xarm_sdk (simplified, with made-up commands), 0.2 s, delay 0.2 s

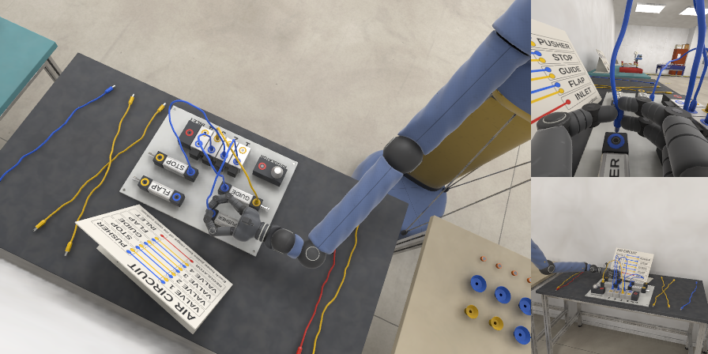R 858 -693 100, 17 -98 -9, -99 -17 -1, 1, tips 0 -14 158, 15 6 161, -15 13 160. Base. Camera 1057 -478 1251, -32 -10 -94, -56 82 10
arm.set_servo_cartesian([858.4, -693.2, 100.4, -174.8, -84.7, -85.4])
arm.set_gripper_position(7)
arm.move_thumb(0.0, -14.5, 157.5)
arm.move_index(15.2, 5.8, 161.1)
arm.move_middle(-15.2, 12.7, 160.2)
base.move(0.0, 0.0, 0.0)

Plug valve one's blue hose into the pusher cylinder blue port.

arm.set_servo_cartesian([859.8, -688.8, 89.8, -196.1, -79.8, -64.2])
arm.set_gripper_position(0)
arm.move_thumb(0.0, 1.9, 147.6)
arm.move_index(15.2, -9.5, 151.2)
arm.move_middle(-15.2, -2.6, 151.6)
base.move(0.0, 0.1, 0.0)
